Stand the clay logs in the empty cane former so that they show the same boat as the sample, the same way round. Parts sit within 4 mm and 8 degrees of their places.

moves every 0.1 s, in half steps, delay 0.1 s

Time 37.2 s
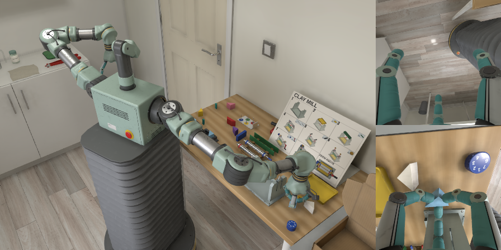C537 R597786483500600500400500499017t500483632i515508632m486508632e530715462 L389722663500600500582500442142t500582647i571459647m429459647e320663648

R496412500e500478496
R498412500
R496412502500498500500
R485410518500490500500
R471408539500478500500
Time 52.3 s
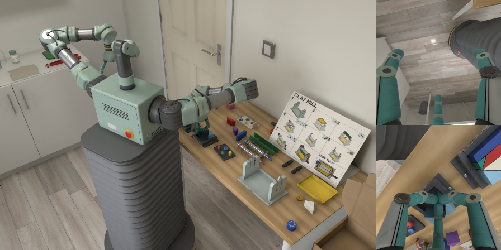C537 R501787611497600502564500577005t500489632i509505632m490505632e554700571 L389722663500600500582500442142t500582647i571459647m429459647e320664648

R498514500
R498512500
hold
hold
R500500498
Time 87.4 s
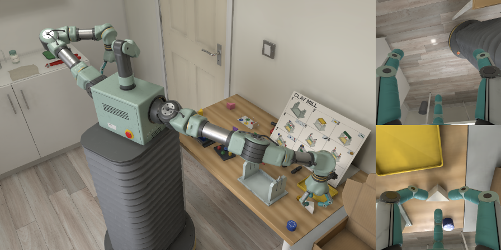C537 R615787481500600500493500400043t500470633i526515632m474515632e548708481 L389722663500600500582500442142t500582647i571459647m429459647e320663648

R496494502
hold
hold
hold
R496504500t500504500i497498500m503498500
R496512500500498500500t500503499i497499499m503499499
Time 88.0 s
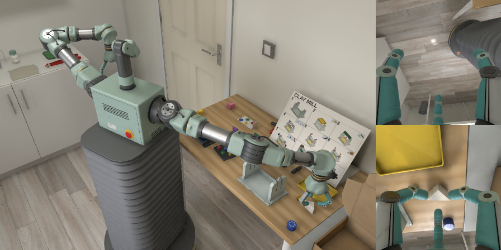C537 R615787481500600500493500400043t500470633i526515632m474515632e547708480 L389722663500600500582500442142t500582647i571459647m429459647e320663648

R496518500t500504500i498499500m502499500
R498516500t500504500i496498500m504498500
R498510500
R498506500t500503500i496498500m504498500
Rt500500499i499499499m501499499
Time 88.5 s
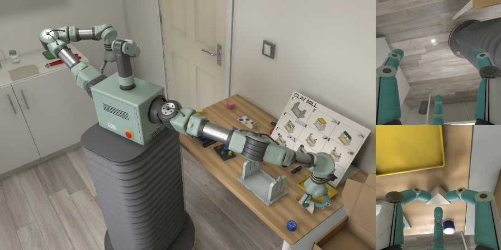C537 R615790481500600500494500400031t500477633i521512632m479512632e548708482 L389722663500600500582500442142t500582647i571459647m429459647e320663648

Rt500502498i496498498m504498498
Rt500499500i499500500m501500500
Rt500501500i497498499m503498499
Rt500501501i501500501m499500501
Rt500501500i499499500m501499500
Rt500502501i499499502m501499502
Rt500504501i497498501m503498501
Rt500504501i496498501m504498501
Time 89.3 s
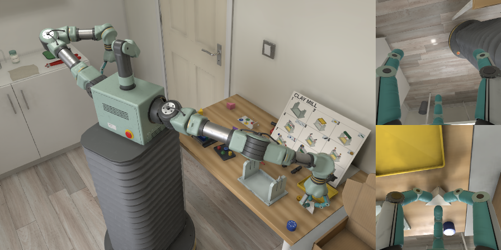C537 R615790481500600500494500400024t500479632i517510632m483510632e549707482 L389722663500600500582500442142t500582647i571459647m429459647e320663648

Rt500505500i496498500m504498500
Rt500502500i499500500m501500500
Rt500501498i497498497m503498497
Rt500503497i495497496m505497496
R496492500
R496470500
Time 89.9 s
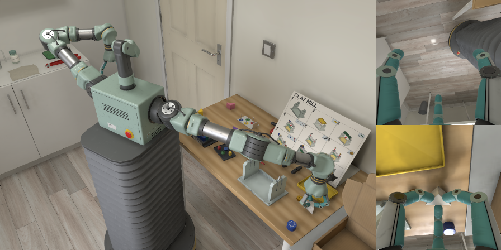C537 R615790481500600500494500400019t500482633i515508633m485508632e549707482 L389722663500600500582500442142t500582647i571459647m429459647e320663648

R496446500e485498478 Le502498500
R496424502e483494471
R494418506500496500500
R493428526500486500500
R488448552500472500500
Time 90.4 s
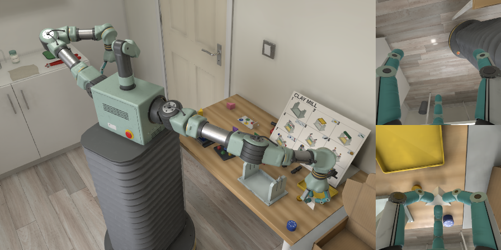C537 R615782482500600500494500400019t500482633i515508633m485508632e546707478 L389722663500600500582500442142t500582647i571459647m429459647e320663648

R477470591500452500500
R466484625500432500500
R453490653500416500500
R445494664500406500500
R437494668500402500500
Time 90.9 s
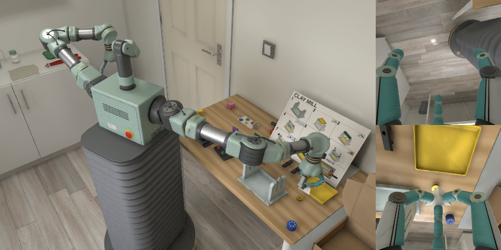C537 R611776499500600500526500403019t500482633i515508633m485508632e545706477 L389722663500600500582500442142t500582647i571459647m429459647e320663648

R431496668502400500500
R425496664502398500500
R419496659502398500500
R411498653500398500500
R407496647500400500500
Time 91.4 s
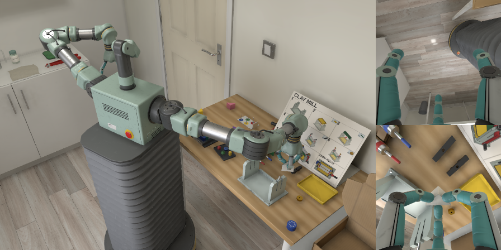C537 R598776531500600500580500440019t500482633i515508633m485508632e549704482 L389722663500600500582500442142t500582647i571459647m429459647e320663648

R401496643500400502500e536484565
R396496639502400502500e536480573 Le502496502
R390498633502400502500e533476581
R384498628502400500500e535478587
R378496620500400500500
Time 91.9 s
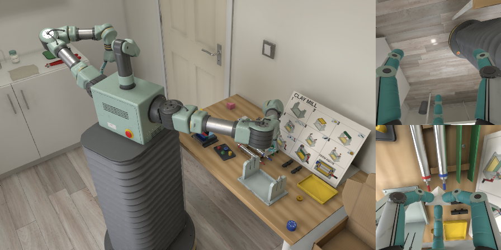C537 R580776558500600500600500502019t500482633i515508633m485508632e555701494 L389722663500600500582500442142t500582647i571459647m429459647e320663648

R372496616500400500500
R366496612500400502500
R362498608500404502500
R357498603500430502500
R351496597
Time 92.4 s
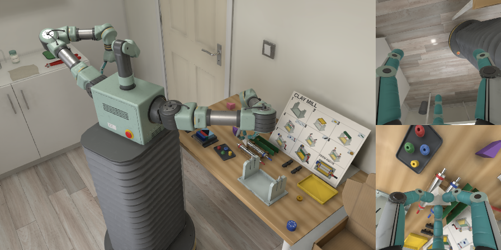C537 R556776581500600499578500563019t500482633i515508633m485508632e561698514 L389722663500600500582500442142t500582647i571459647m429459647e320663648

R343496593502482500500
R339498587
R345502577
R360506566
R384512548m504498498
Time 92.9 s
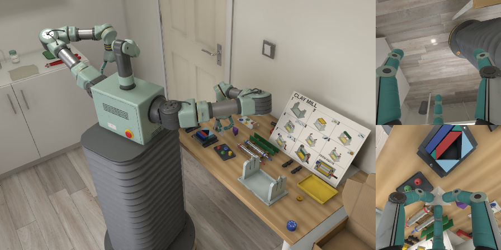C537 R528776600501600500565500576019t500482633i515508633m485508632e562697542 L389722663500600500582500442142t500582647i571459647m429459647e320663648

R411514535
R441512520
hold
hold
hold
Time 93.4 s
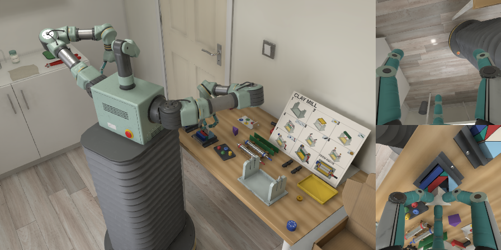C537 R511778607501600500565500576019t500482633i515508633m485509633e559701560 L389722663500600500582500442142t500582647i571459647m429459647e320663648

R500498498500500502500
Rt500502499m503499499
hold
Ri496498497
Rm503498498
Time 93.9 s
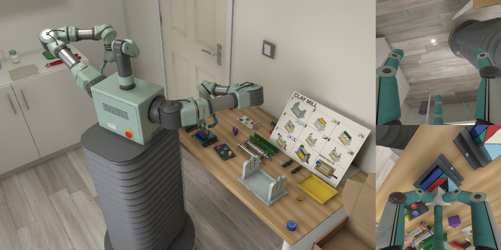C537 R510778607500600500565500576019t500482633i515508633m485509633e559701560 L389722663500600500582500442142t500582647i571459647m429459647e320663648

hold
R502498496
R504500494
hold
hold
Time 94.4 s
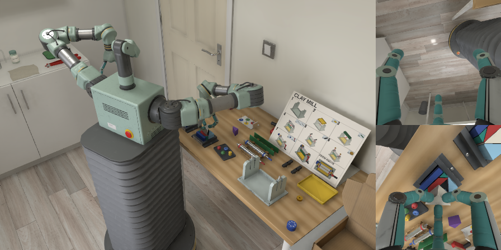C537 R511779607500600500565500576019t500482633i515508632m485509633e559701560 L389722663500600500582500442142t500582647i571459647m429459647e320663648

hold
hold
R498498498496500494500i497499499
R498500500491500482500
R498502502487498476500
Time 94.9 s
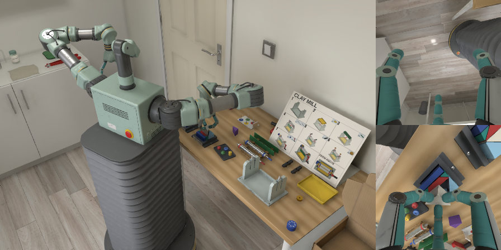C537 R511779607501600499565500576019t500482633i515508632m485509633e559701559 L389722663500600500582500442142t500582647i571459647m429459647e320663648

R498502502
R498504500
R500506500
R500510496
R500514496
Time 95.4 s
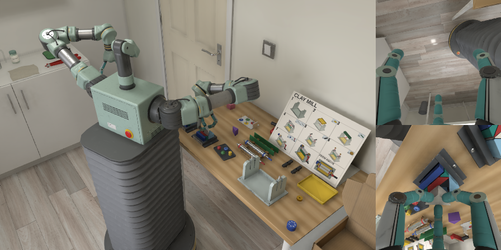C537 R511780607511599494564498577019t500482633i515508632m484509633e556699568 L389722663500600500582500442142t500582647i571459647m429459647e320663648

R500516496m504497497
R500518496t500502499i497498498m505496497
R500518496t500503498i496498497m505495496
R500496496i496498498
Rt500502499
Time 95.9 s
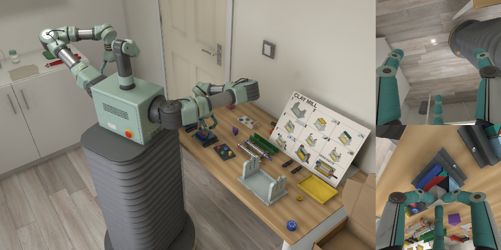C537 R511782608511599494564498577020t500483631i514508632m484511633e555700569 L389722663500600500582500442142t500582647i571459647m429459647e320663648

R496490494500500500500m506493496
R498494496
hold
hold
R500498498502500498500t500501500i498501499m504495497
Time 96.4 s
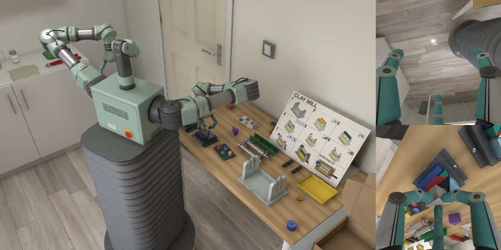C537 R511781607511599493564498577019t500482632i514507632m484509633e555700569 L389722663500600500582500442142t500582647i571459647m429459647e320663648

R496496496508500488500
R492494492515498480500i498502499
R490492490519498473500m506496496
R488492490521496471500
R488492490521498469500
